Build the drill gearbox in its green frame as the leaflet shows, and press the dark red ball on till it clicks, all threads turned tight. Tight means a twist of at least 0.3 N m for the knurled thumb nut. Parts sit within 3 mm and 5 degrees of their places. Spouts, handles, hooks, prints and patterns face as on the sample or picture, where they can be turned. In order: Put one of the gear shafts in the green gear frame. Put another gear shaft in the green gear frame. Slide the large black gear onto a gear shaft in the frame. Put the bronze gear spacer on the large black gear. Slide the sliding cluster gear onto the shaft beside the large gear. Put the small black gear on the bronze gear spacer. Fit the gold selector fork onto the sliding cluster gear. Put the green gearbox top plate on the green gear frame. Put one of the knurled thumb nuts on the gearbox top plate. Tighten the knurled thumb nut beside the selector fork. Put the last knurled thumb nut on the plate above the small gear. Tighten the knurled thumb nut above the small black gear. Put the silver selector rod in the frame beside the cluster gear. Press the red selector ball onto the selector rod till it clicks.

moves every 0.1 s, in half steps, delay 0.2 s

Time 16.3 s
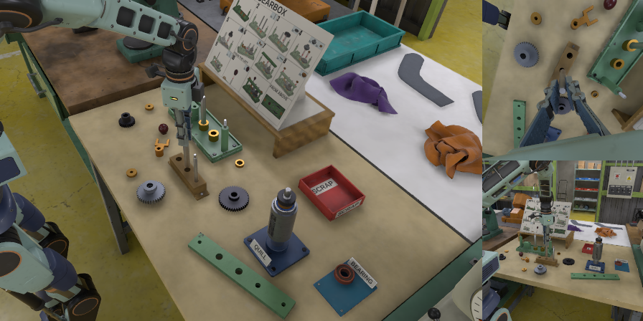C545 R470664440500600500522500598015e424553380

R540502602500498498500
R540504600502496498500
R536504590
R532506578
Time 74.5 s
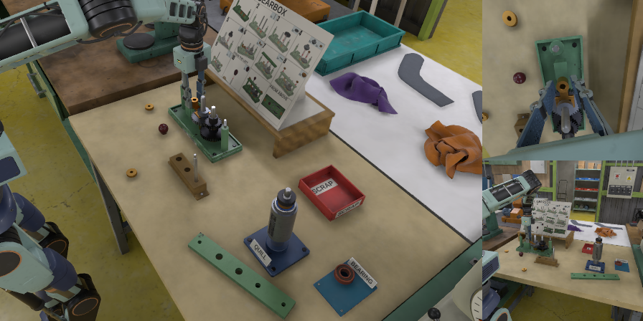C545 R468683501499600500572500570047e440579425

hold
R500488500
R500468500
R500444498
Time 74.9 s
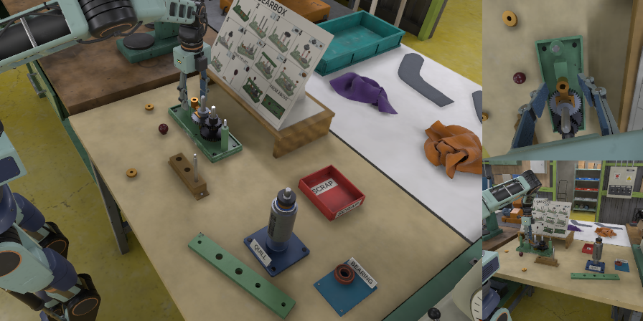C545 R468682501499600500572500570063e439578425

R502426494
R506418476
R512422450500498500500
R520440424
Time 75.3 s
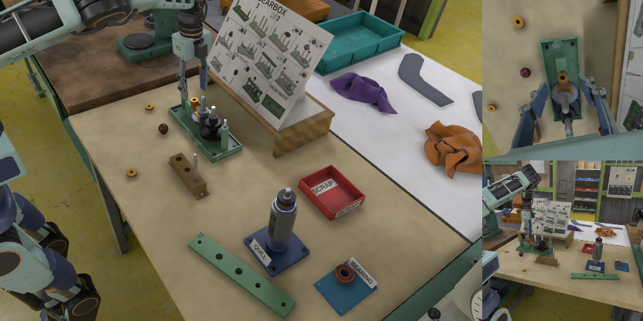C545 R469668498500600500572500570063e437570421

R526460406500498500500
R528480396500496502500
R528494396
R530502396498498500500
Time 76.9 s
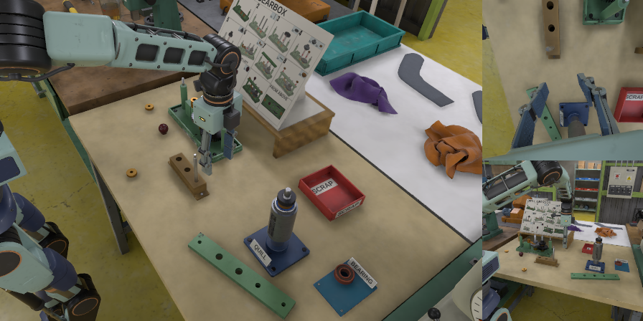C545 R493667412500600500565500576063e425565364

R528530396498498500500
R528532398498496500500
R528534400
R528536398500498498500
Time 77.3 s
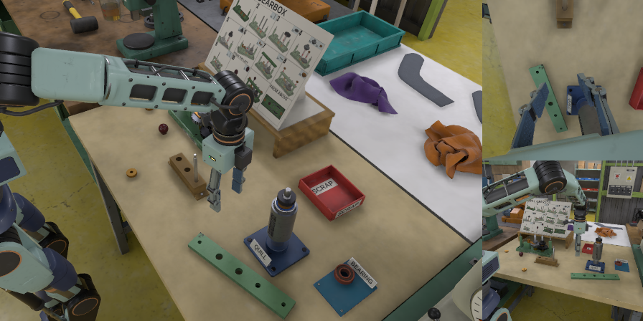C545 R499673390499600501563500578063e424573356

R526538402498498498500
R522542416498498498500
R518548436
R512550458500498500500
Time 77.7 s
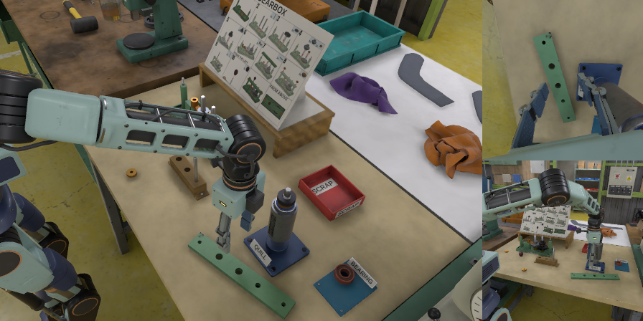C545 R505681369500600501561500579063e424582350

R506544478
R504528492
hold
hold
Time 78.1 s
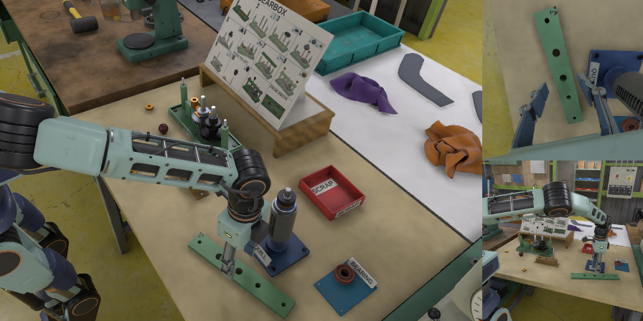C545 R507691363500600501561499580063e426590349

R498500502
hold
R500500500
R502506500
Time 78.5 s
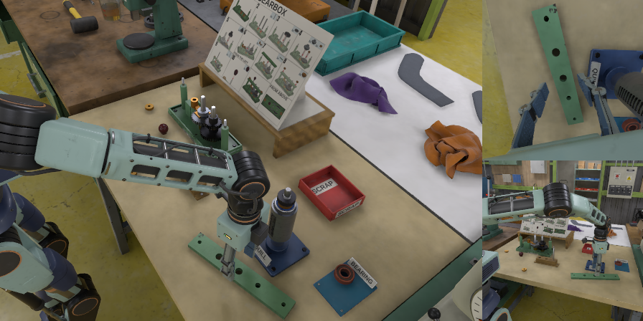C545 R507691363500600501561500580063e425589349

R502518500
R500530502
R500536502
R500534500
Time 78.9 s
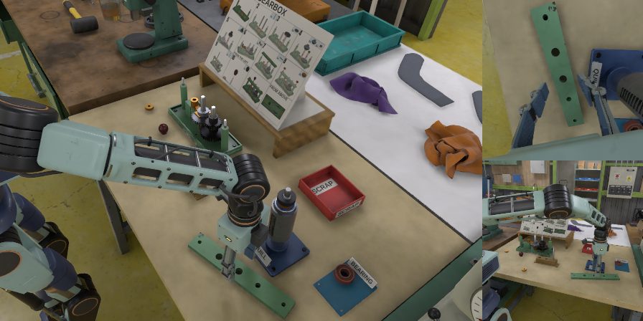C545 R507694363500600501561500579063e426592350

R500526500
R500516500
hold
hold
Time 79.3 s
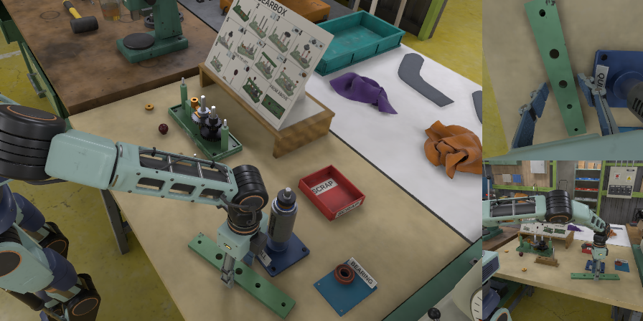C545 R507700363500600501561500580063e427595350

hold
R500500500498500498472
hold
R500500500500500500500
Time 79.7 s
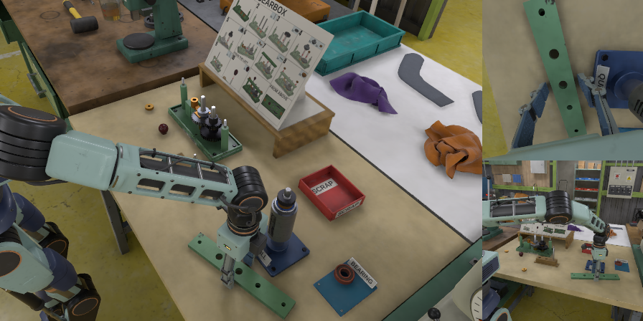C545 R507700363501600500561500579061e427595350

hold
hold
hold
R500488500
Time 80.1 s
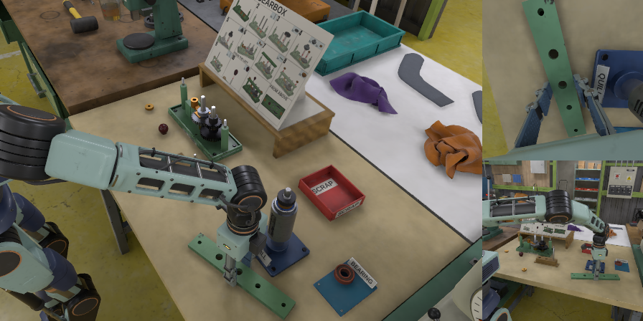C545 R507700363501600500561500579045e427595350

R500468500
R500440500
R500416502
R500398500
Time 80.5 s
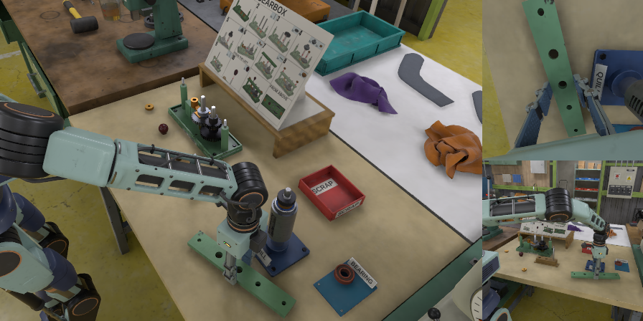C545 R507694363501600500561500579045e426591349

R500382500
R500374500
R500368500
R500368500
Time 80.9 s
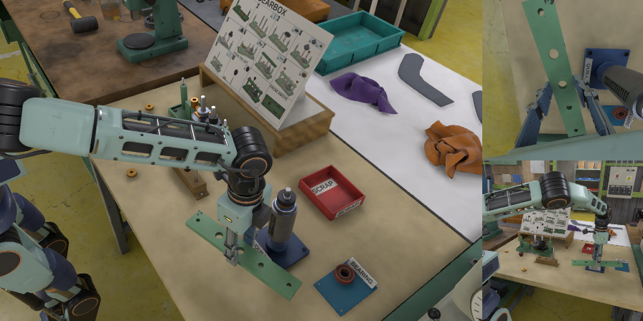C545 R507671364501600500561500580045e422578350

R500370502
R496374520500490500500
R488388550500472500500
R480418582500454500500
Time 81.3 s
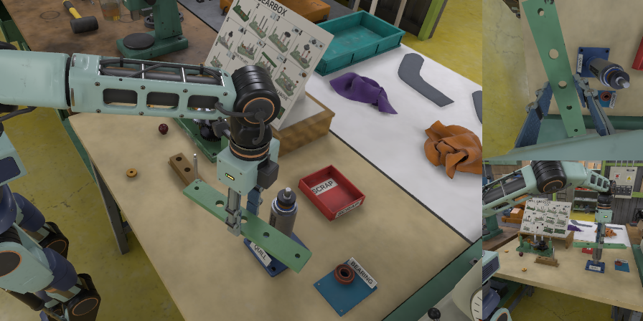C545 R506643365501600500558499581045e419567354

R476450608500438500500
R472482616500428502500
R472498618500422502500
R474506616500422502500
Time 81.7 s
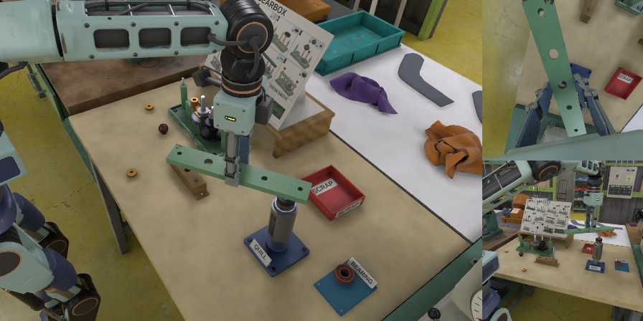C545 R501631386501600500518500598045e417559358

R474510614500424500500
R472514614502422500500
R472516614502422500500
R474518612502422502500
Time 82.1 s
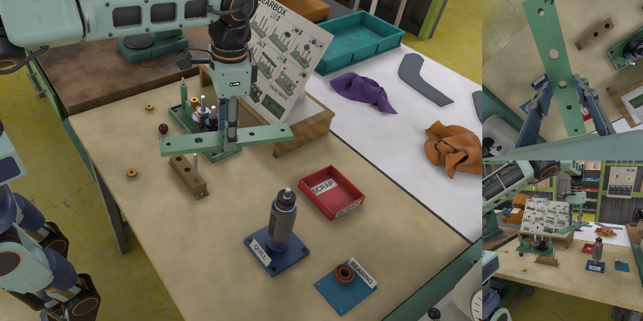C545 R495634411500600499460501592045e421560363

R474522612500422502500
R474528610500424500500
R474530610500422500500e540532546
R472532610502422500500e540538548
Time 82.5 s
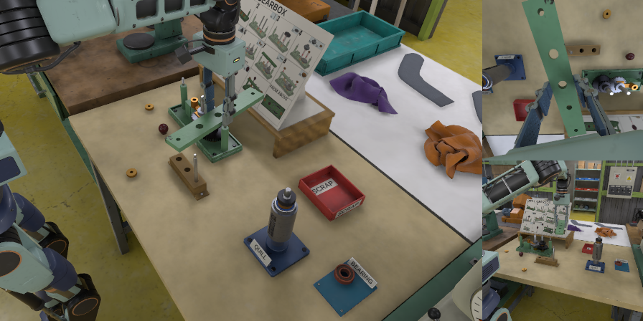C545 R489639435500600499416500554045e428564371

R474534608502422500500
R474536608502424500500
R474538608500424500500
R476540608500426500500
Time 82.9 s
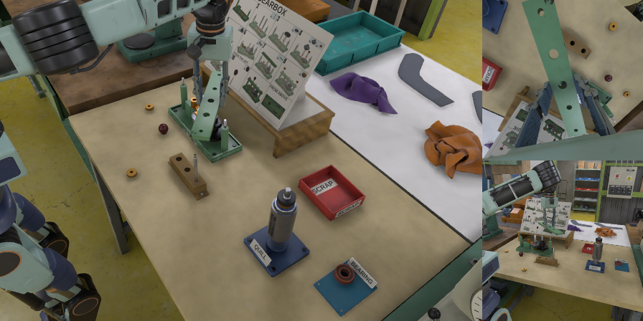C545 R483647458500600500400500497045e437572384

R476540606502434500500
R476538594502450498500e514516574
R480534578502466498500e506506564
R486530556502478500500
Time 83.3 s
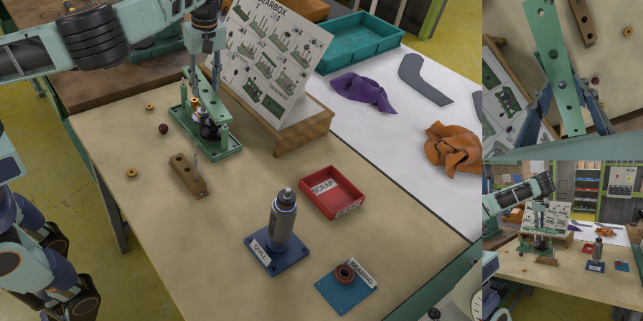C545 R478657481500600499413499450045e442579401

R492528530
R498520512
R500508502500500498500
hold
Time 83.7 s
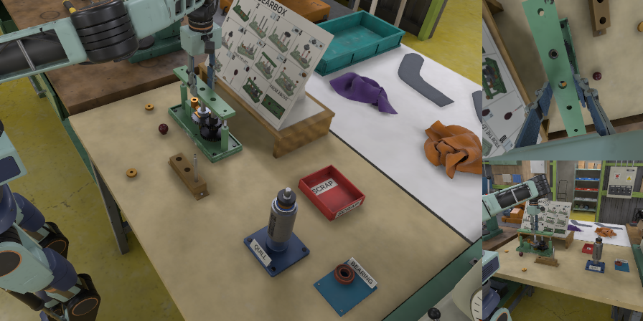C545 R476663489500600500418500442045e443582408

R498496500
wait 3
R500500500
R500504500e498492504
R500508500e496488506
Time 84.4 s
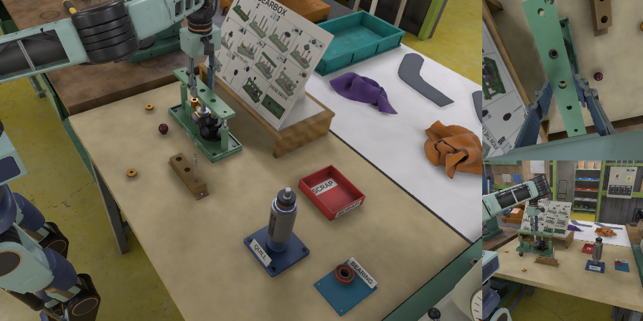C545 R476663489500600500419500442045e443582408

R500508500e496488506
R500508500e498496504
R500506500e500500502
R500506500e502504500
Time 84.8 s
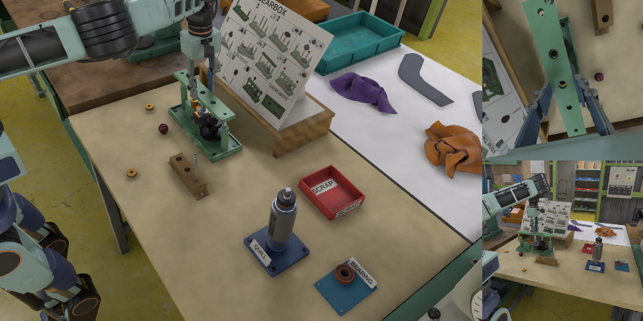C545 R476666489500600500419500442045e442580409

R500506500e502504500
R500508498e500502498
R500508498
R500508500
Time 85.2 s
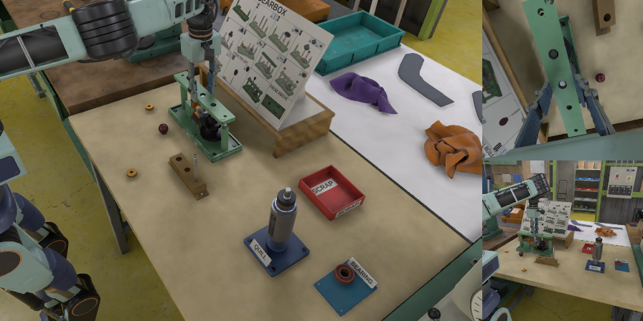C545 R476668489500600500419500442045e443581409

R500508500
R500508500
R500506500
R498506500
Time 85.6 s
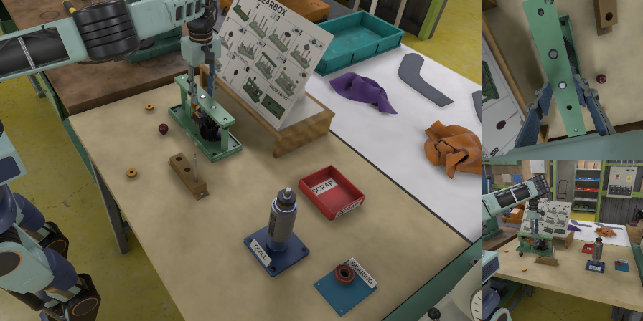C545 R476670489500600500419500442045e443582410

R498508500
R500508498
R500508500
R500510500502500502500
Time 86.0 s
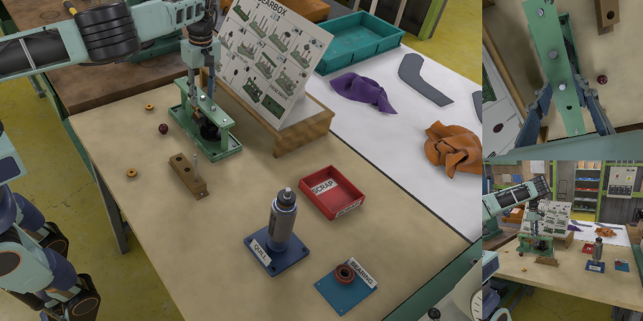C545 R476673489501600499419500442045e443583410

R500512500
R502494498500500500500
hold
hold
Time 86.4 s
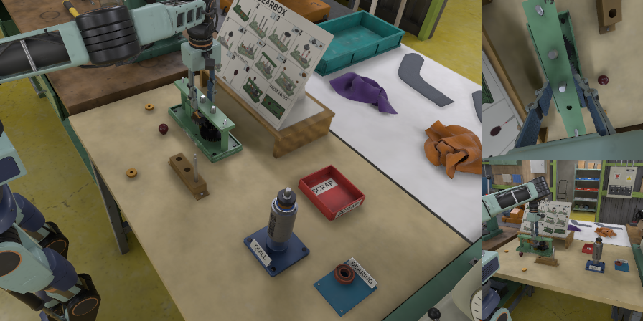C545 R476674489499600501419500442045e444584410

hold
hold
hold
R498494500502500502500
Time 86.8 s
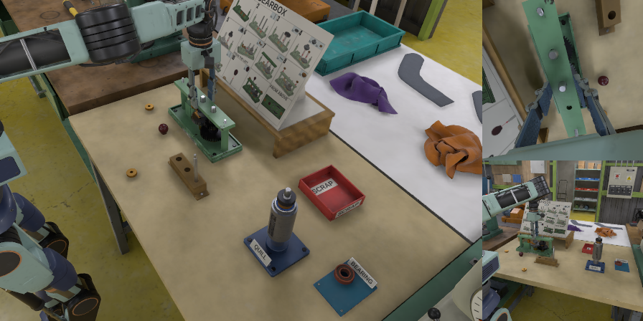C545 R476673489501600499419500442045e443584410

hold
hold
hold
R500500500
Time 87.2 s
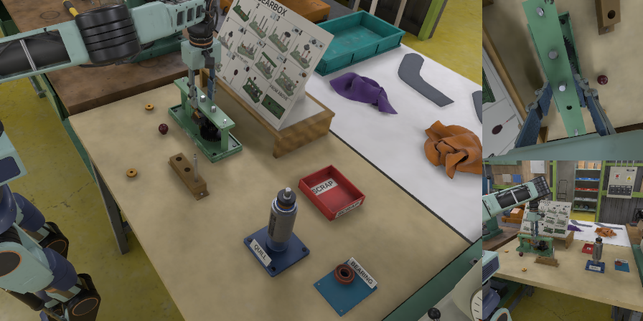C545 R476673489500600500419500442045e443584409

R500502500
R500504500
R498504500
R498502500
hold
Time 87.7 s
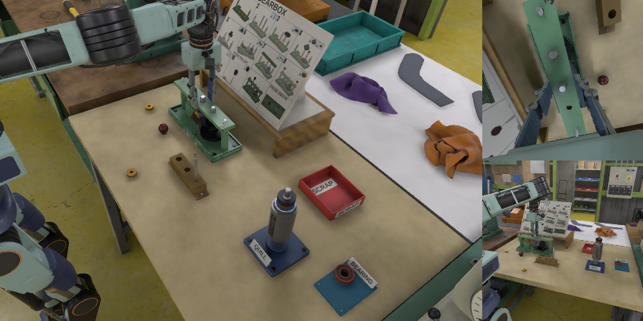C545 R476674489500600500419500442045e444584410

R500500498498500498500
hold
hold
R500502500498500498512
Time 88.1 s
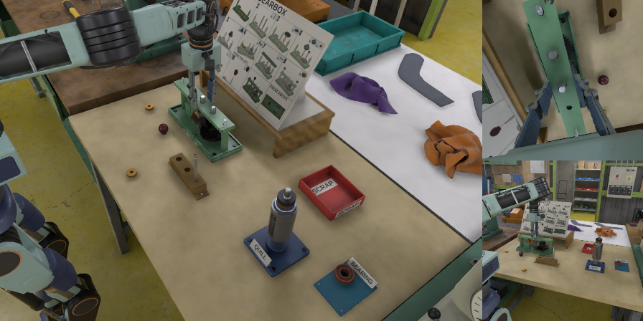C545 R476674489500600501419500442045e444584409

hold
hold
hold
R500492500
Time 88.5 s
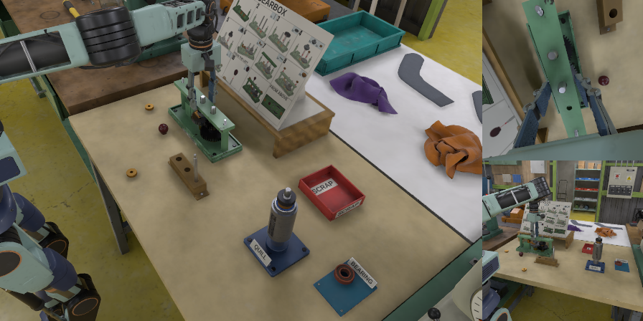C545 R476675489500600500419500442057e444584409

R498474500
R492454502500498500500
R482438508500494500500
R464434518500492502500
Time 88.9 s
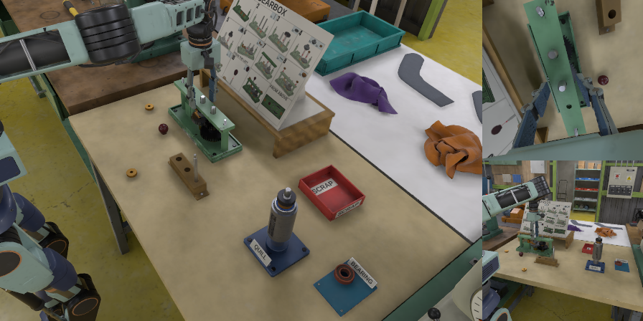C545 R476671489501600500419501442057e443582409

R440446534500488502500
R420468544500484500500
R410492548498482500500
R408512548498480500500
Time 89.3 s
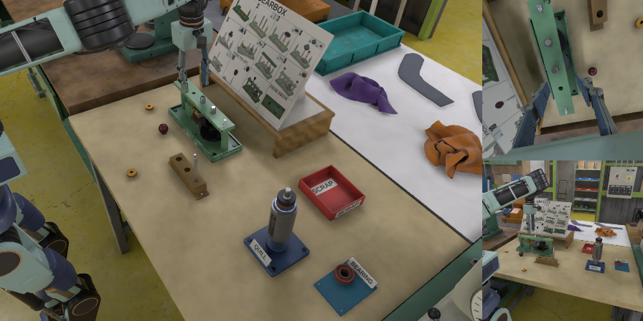C545 R466659495500600500423500436057e440574411

R412528548500482502500
R414540544502482502500
R418552542500482502500
R428564538500482500500
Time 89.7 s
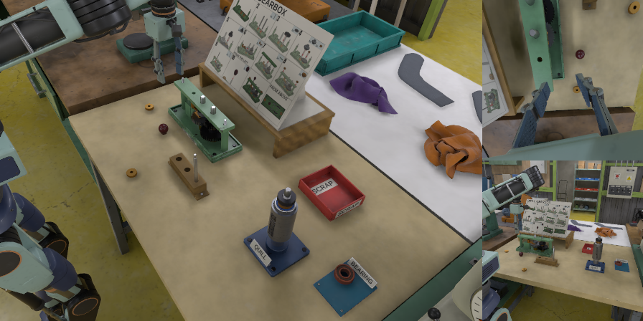C545 R446662505500600500433500426057e439575420

R438574534500482500500
R452576526502484502500
R466576518502488502500
R482564510500492500500e498520524
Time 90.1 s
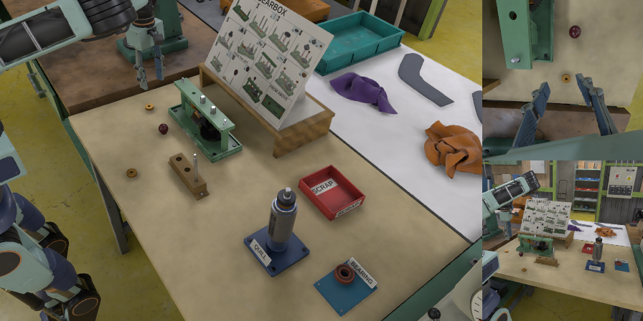C545 R431676512500600499444500417057e439582430

R492548504e494504520
R498532502e498504508
Re500502502
R500504500
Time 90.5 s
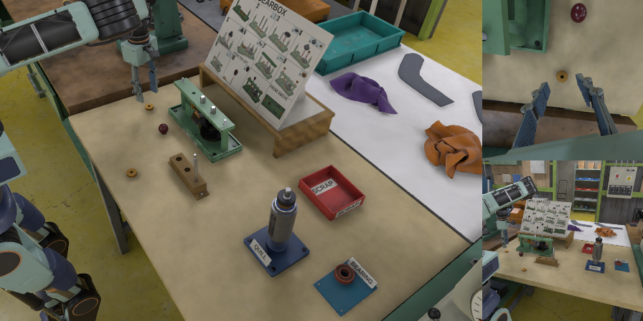C545 R427689514500600499448499415057e439585434

hold
hold
R500512500502500500485
R500526500
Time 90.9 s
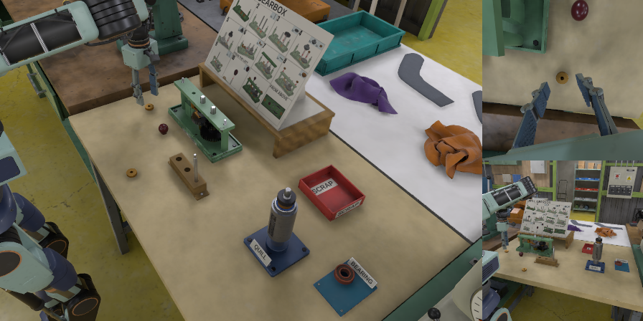C545 R427690514500600500448500415057e439585434

R500536500
R498538500
R498530500
R500522500
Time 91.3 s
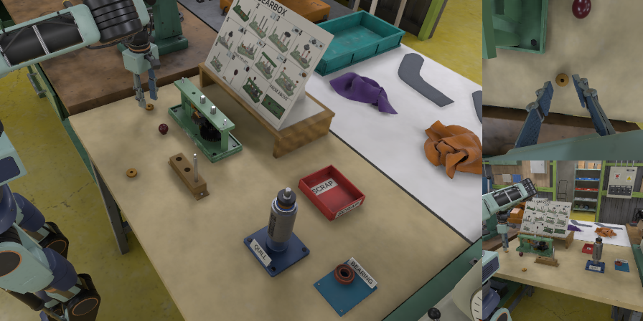C545 R427696514500600500448500415042e439589435

hold
hold
hold
R500500500
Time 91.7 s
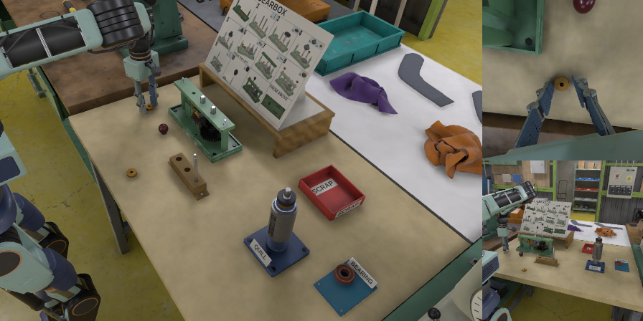C545 R427700514500600500448500415042e440591436

R500500500500500500475
hold
hold
hold
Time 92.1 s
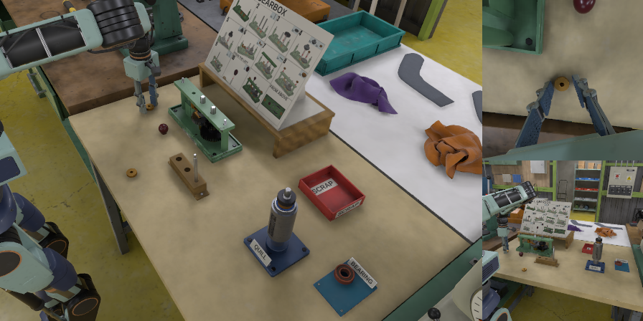C545 R427700514500600500448500415036e440591436

hold
hold
R500498500
R500480500
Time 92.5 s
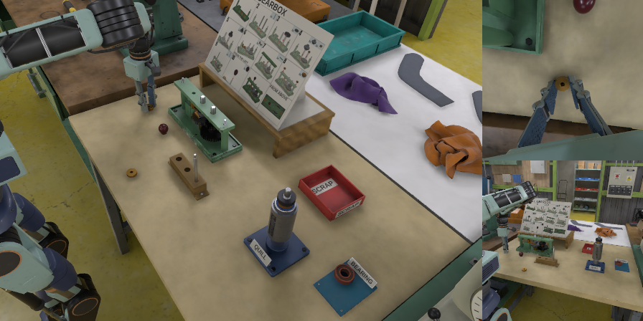C545 R427700514500600500448500415027e440591436

R500458500
R502436500500496500500
R504422500500486500500
R512420500498462502500
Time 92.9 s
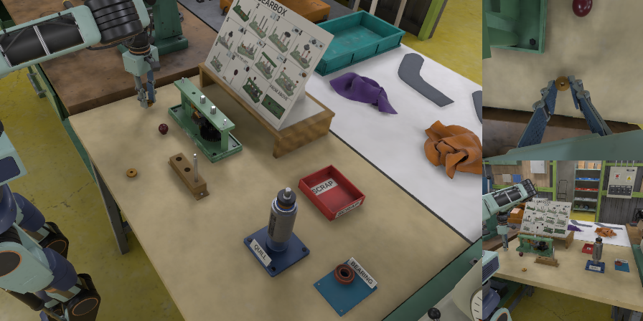C545 R427692514500600501449501414027e439586434

R522424498498438500500
R532436500500428500500
R542442500500424500500
R550452500498422500500
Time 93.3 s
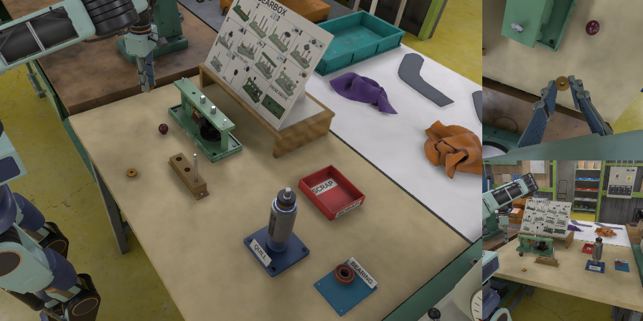C545 R432676514500600501486501401027e439580429

R556460500500422500500
R562466500500422500500
R564470498500424500500
R562474500500430498500e498494504
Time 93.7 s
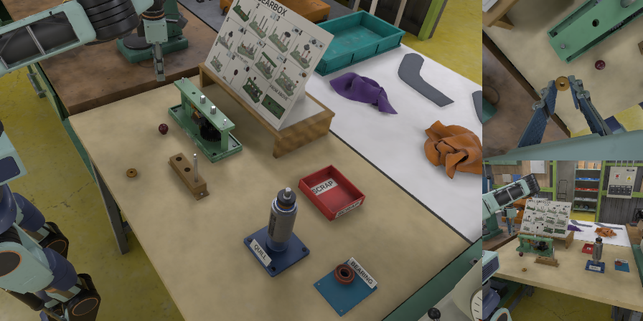C545 R444666514499600500542500409027e440582427

R560480500500442498500e494488508
R546494500500462498500e498502506
R530510500500482498500
R514512500
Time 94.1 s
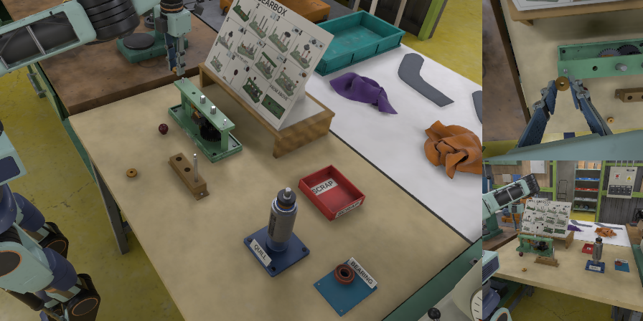C545 R456662514499600500576500435027e440582428

hold
hold
hold
R500500500
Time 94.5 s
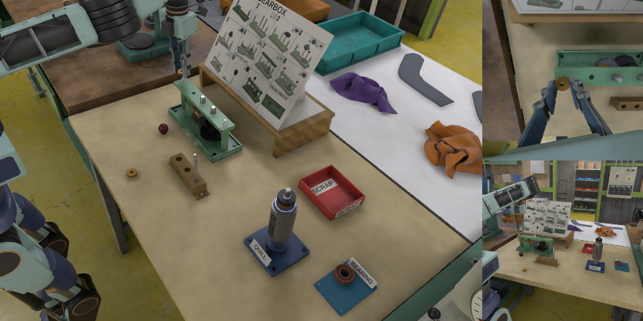C545 R458664514500600500577500436027e440583428

R500504500
R500508500500500502500
R500512500
R500512500
R500512500
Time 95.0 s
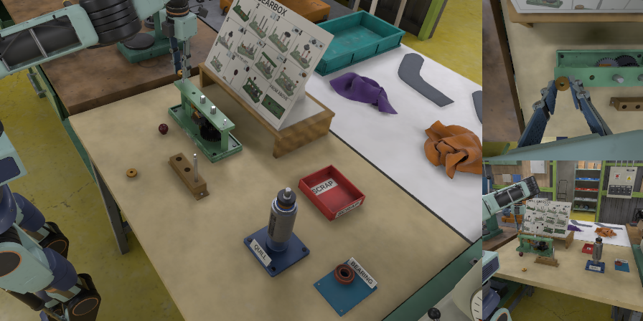C545 R458665514499600500577501436027e440584428

R500510500
R500510500
R500512500
R498512500
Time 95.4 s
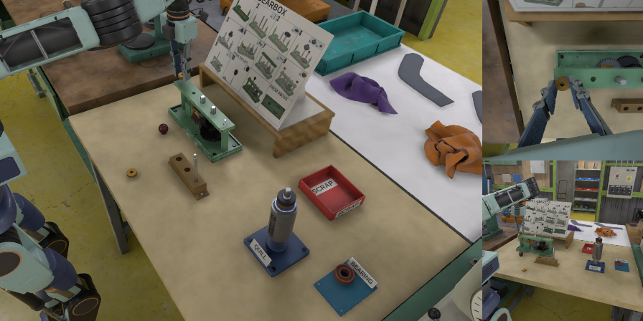C545 R458668514499600500577501436027e441585429

R498510500
hold
hold
R498500498500544500500
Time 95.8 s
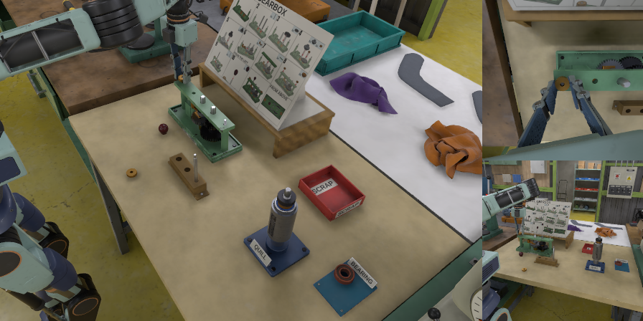C545 R458670514500600500577501436027e441586429

R498500500500588500500
R498500500500606500500
R498500500500610500500
R498500500500610502500
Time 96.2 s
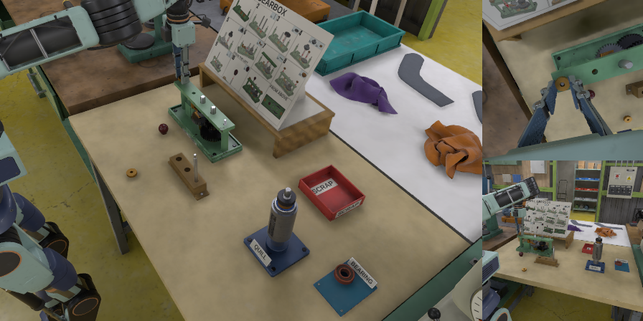C545 R458670515500600501536501407027e440584429

R498500500500608502500
R498500500500608500500
R498500500500608500500
R498500500500608502500
